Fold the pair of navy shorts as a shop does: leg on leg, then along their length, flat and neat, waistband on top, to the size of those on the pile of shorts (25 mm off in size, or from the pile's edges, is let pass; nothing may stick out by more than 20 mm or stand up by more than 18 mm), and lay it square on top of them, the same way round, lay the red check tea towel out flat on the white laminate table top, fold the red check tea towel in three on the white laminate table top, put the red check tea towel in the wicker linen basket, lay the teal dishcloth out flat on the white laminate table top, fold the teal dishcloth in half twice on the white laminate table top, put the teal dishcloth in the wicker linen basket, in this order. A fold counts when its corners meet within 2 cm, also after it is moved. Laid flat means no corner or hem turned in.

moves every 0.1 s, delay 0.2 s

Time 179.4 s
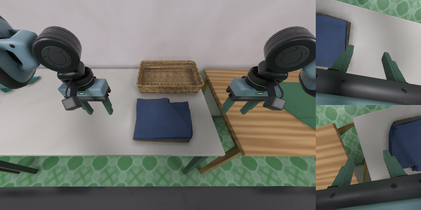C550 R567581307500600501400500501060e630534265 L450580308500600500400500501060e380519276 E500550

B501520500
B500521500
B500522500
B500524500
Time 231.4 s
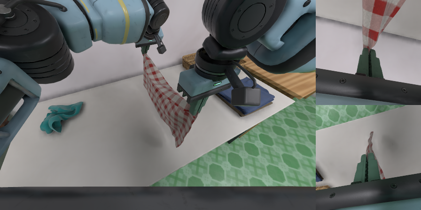C550 R526564296500600500409500458002e601524289 L484564387476582552409500458003e450520297 E500550

R487521496 L485521497495500498500
R483519493 L482520494496500498500
R482518491500500501500 L481519493496500498500
R482518491 L482518492496500498500e475499501
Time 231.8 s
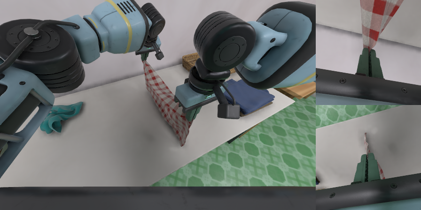C550 R525573297500600500409500458002e600530291 L482573388477585548410500457003e449526299 E500550

R482519491 L483518492497500498500
R482519491 L482518492497500499500
R482518491 L481519492496500499500
R482518492e482504506 L481519492496500499500
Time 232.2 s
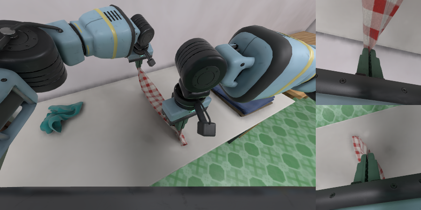C550 R518581293500600500410500457002e593533294 L474581385480588543410500457003e438526300 E500550

R482518492e481505506 L482518492497500498500
R482518492 L482518492497500498500
R483518491 L482519492496500498500
R483517492 L482518492496500498500
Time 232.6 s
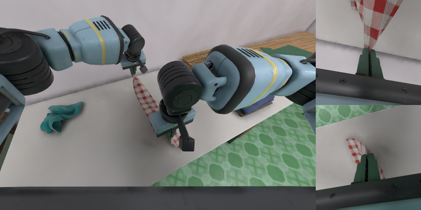C550 R509590289500600500410500457002e585536297 L465590381482591538410500457003e429528300 E500550

R482518492 L482519492496500498500
R482519491 L482518492496500498500e484505497
R482518491 L482518492496500498500e485505497
R482518492 L482518492497500499500e485506497
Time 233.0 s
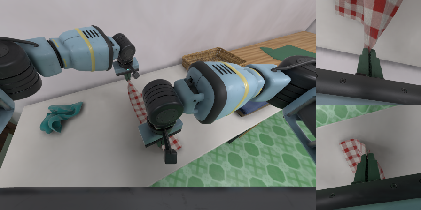C550 R501598285500600500410500457002e577541299 L457598377484593533410500457003e421532299 E500550

R482519492 L482519491497500499500e484509497
R482518491 L482518492497500499500e485507496
R482518491 L482518492497500498500
R482518491 L482518492497500498500
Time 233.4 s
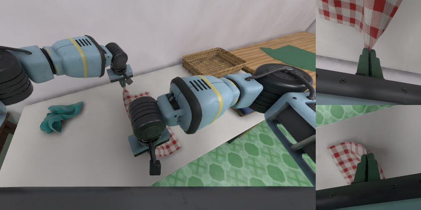C550 R493606282500600500410500457002e568546300 L450606374486595528410500457003e414534298 E500550

R483517492 L482517492497500499500
R486514493 L486515494497501499500
R491510495 L490510496498501499500
R495505498 L495505498
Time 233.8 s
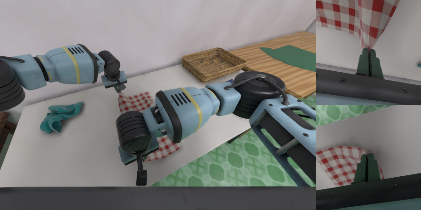C550 R486614278500600500410500457002e559551300 L442614370488596524410500457003e408538296 E500550

hold
hold
L500500500
hold
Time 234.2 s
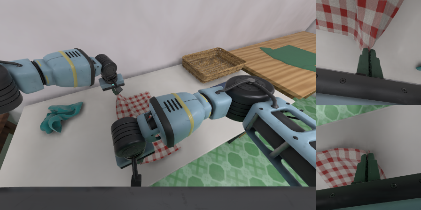C550 R483617277500600500410500457002e556553299 L439617369490597522409500458003e406540295 E500550

hold
R500500499
L499500500
hold
R499499500
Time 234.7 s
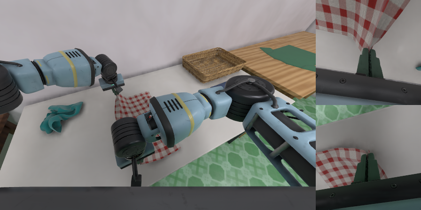C550 R483617276500600500410499457002e556553299 L439617369490597522409500458003e406540295 E500550

hold
hold
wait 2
R497503499 L497502498499500500500
R494506497 L494506497498500499500
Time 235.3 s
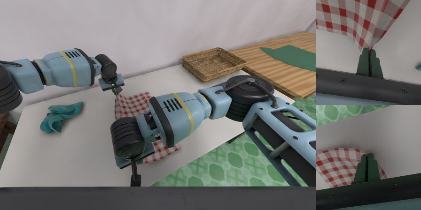C550 R483616276500600500410499457002e556553299 L439617369490597522409500458003e405540295 E500550

R490510495 L490510495498500499500
R487512494 L487511494498500499500
R486513493 L485512493498500499500
R486512493 L486513493497500498500
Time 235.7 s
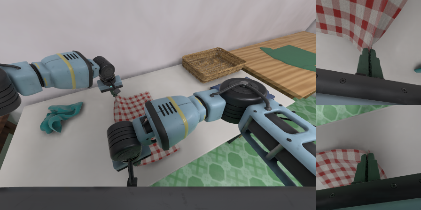C550 R480619275500600500410499457002e553554299 L437619368490597520410500457003e404541295 E500550

R486512493 L486513493497500498500
R486513493 L486513494497500499500e494502496
R487514493 L486514494497500499500e495504497
R487514494 L487514494496500498500
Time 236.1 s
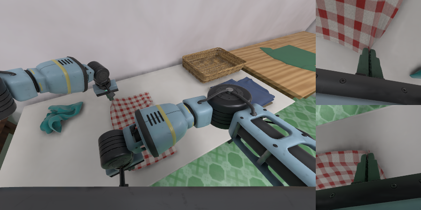C550 R473625272500600499410500457002e546558297 L430625364493598516410500457003e400544293 E500550

R489515495 L489516494496500498500
R492516496e490506495 L492516497497500499500
R496514498 L496515498498500499500
R498511499 L499510499
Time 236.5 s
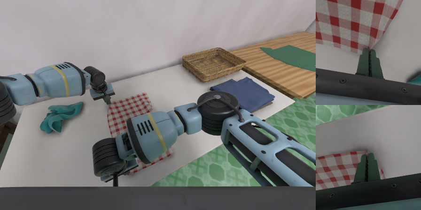C550 R468631270500600500410500457002e540562295 L424632362495599511410500457003e398547292 E500550

R501509500 L500506499
L500502501
hold
hold
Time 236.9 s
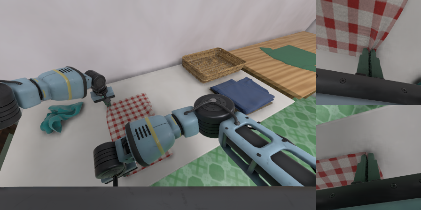C550 R467635269500600500410499457002e539564294 L424636362496599509410500457003e399550292 E500550

R497501500500500500540 L497500499500500500540
R494501498 L494500497
R493501497 L492500497
R494500497 L493500497
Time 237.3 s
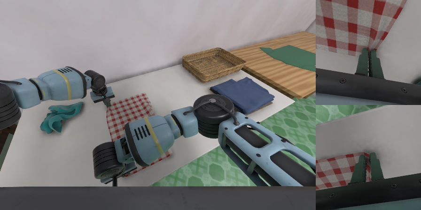C550 R467635269499600500410499457010e538564294 L423636362496599509410500457004e398550292 E500550

R494500497 L493500497
R494500497 L494500497
R496500498 L496500498
hold
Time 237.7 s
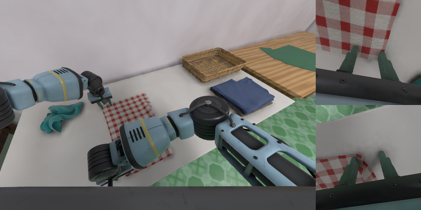C550 R464635267500600500410500457043e535565292 L420636360496599510410500457043e395550290 E500550

hold
hold
R500495500 L500494500
R500488500 L500487500
R500479500 L500478500
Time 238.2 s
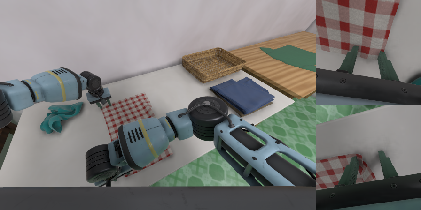C550 R463635267500600500410499457042e534565292 L419636360496599510410500457043e395550290 E500550

R500475499 L500475499
R500477499 L500477500e496485498
R500484500 L500484500
R500492501 L500492500
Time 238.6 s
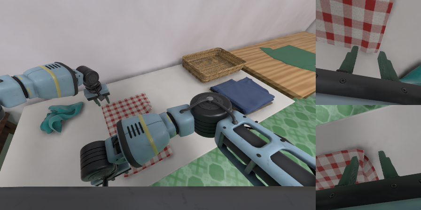C550 R463627267499600500410499457042e535561293 L419627360496599510410500457043e392546289 E500550

L500498500
hold
hold
R501502502500500500492
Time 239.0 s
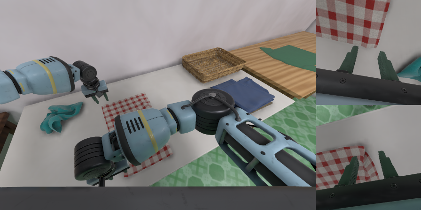C550 R463623267500600500410499457042e535559294 L419623360496599510410500457043e392542288 E500550

R502505506e502498501
R503508511
R504510514 L500500500
R505512514
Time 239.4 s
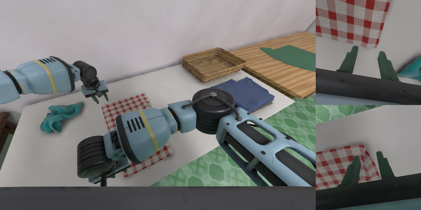C550 R463624269499600500410499457034e535559294 L419623360496599510410500457043e392543288 E500550

R504513513
R502515509
R501517505
R501515501
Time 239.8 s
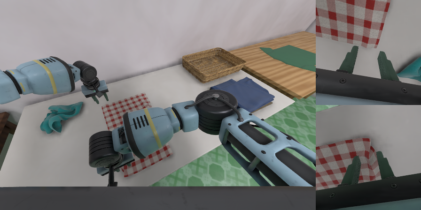C550 R465630275499600500410499457034e538561294 L419623360496599510410500457043e392543288 E500550

R500511500
hold
R500502500
hold
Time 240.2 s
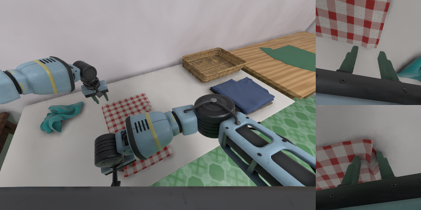C550 R465635275500600500410499457034e539564294 L419623360496599510410500457043e392543288 E500550

hold
hold
R500501500
hold
R500501500
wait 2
R497501499500500499525
R495501497
R494501496
R494501497
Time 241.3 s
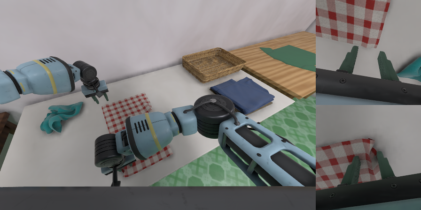C550 R465636275500600500410500457042e538565293 L419623360496599510410500457043e392543288 E500550

R496501498
hold
hold
R503501502500500500506
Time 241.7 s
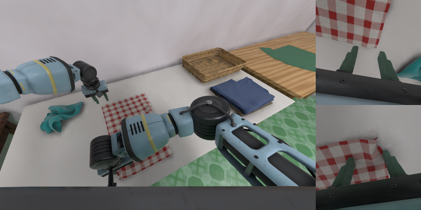C550 R463636274500600500410500457059e536565293 L419623360496599510410500457043e392543288 E500550

R505501505
R507501506
R507501506
R505501504
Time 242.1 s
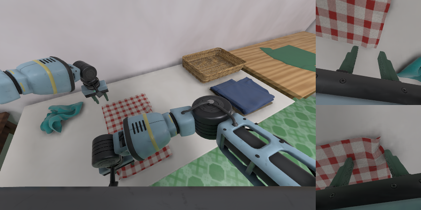C550 R464636275500600500410500457065e537565293 L419623360496599510410500457043e392543288 E500550

hold
hold
hold
R500501500500500501500
hold
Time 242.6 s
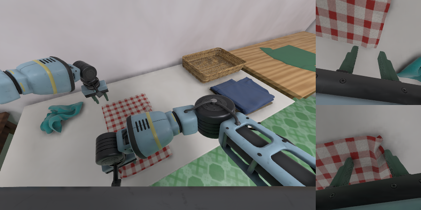C550 R466636276500600499410499457065e539565294 L419623360496599510410500457043e392543288 E500550

R500502500500500501500
R500502500
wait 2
R503502502499500500518e503497502
R506502503
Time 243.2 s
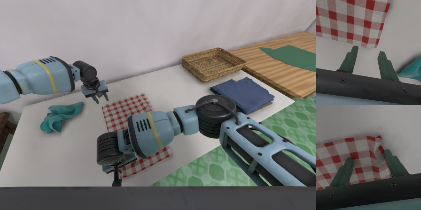C550 R466636276498600500410498457065e540565294 L419623360496599510410500457043e392543288 E500550

R508502504
R508502504
R505502503500500501500
hold
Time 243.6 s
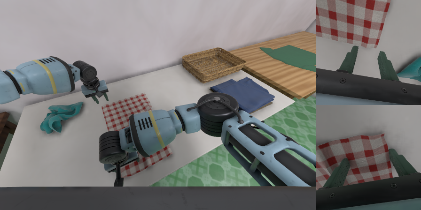C550 R468635277499600499410498457083e541564295 L419623360496599510410500457043e392542288 E500550

hold
R498502497
R496502494
R495502492
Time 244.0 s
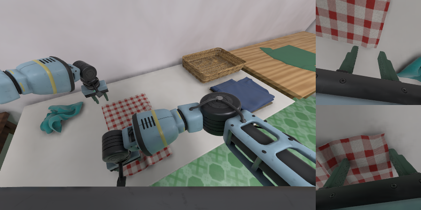C550 R469635278498600499410498457083e543564295 L419623360496599510410500457043e392542288 E500550

R495502493
hold
R498502498
hold
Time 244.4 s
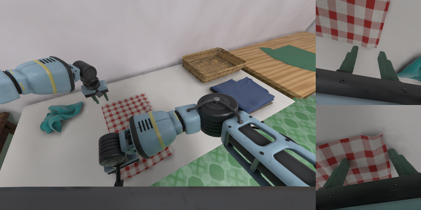C550 R467635276499600499410498457083e541564294 L419623360496599510410500457043e392542288 E500550

hold
R499492499500500501491 L500496500500500500497
R499482499 L500492500
R501469500 L500486500
R504462502 L502483498
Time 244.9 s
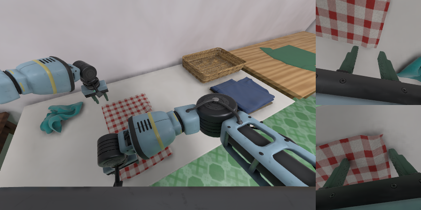C550 R467634275499600499410499457083e540564294 L419622360496599509410500457039e392542288 E500550

R510467506502501500500e510479507 L507485494502501501500
R516479511505503501491e516481507 L513492489504503501500
R522489515508505502491 L521497482507505502500
R525495518510507502491 L529498478509507502500
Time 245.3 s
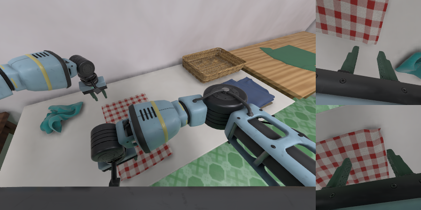C550 R469620276498600501409498458074e543556297 L420616359495599511409500458040e390539287 E500550

R529497521512507502491 L533499474510507503500e492490493
R531497522512507502491 L533498474510507503500
R532496523512507502491 L533498474510507502500
R533496523512507502491 L533498474510507502500
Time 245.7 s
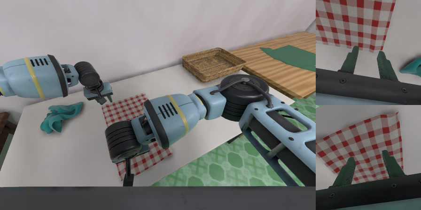C550 R480617284495599516406501466056e554552299 L432615349494597524406502466040e386535284 E500550

R533496523512507502493e529491500 L533499474510507502500
R533496523512507502500e529490499 L533499474510508502500
R533496523512507502500e530492498 L533498474510508502500
R533495523512508502500 L534498474510507502500
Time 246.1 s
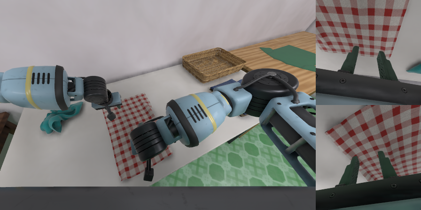C550 R492616292494595531403502475040e568548300 L444614339494593537403503475040e386534284 E500550

R533495522513508502500 L534498474510507503500e522502515
R533496522513507502500 L534497474510507503500e525503516
R534496522512507502500 L534497474510507502500e530504517
R532495521511507503500 L532498474510507502500
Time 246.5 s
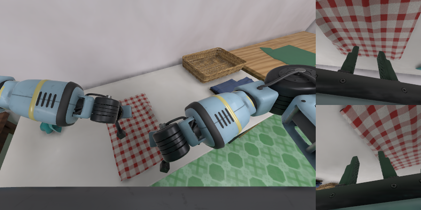C550 R508613303496586551401503488040e580545298 L461613326496584553401503488040e393535289 E500550

R527496517509506502500 L526499479508506502500
R519496513507504501500 L519498486506504501500
R509499507504502500500 L510500492503502501500
R503500502
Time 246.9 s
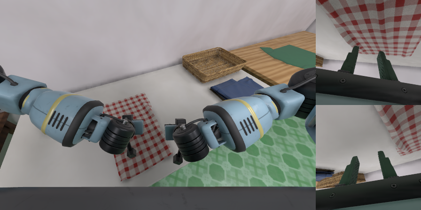C550 R521611311499577564400500499040e592545295 L474611315500576565400501499040e406537295 E500550

hold
hold
B498499504
B493494514
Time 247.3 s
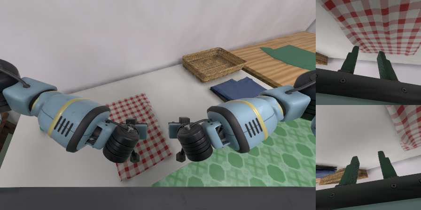C550 R524611313500574567400500500040e595545294 L476611313500574567400500500040e409538297 E500550

B485486528
B478478542
L502498498 B473471554
B469467562
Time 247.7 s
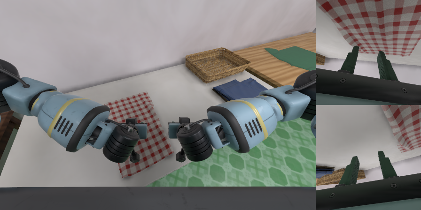C550 R524611313501575567400500500040e595545293 L477611313500574567400500500040e410538296 E500550

B467465567
B467465568
B468466565
B471470558
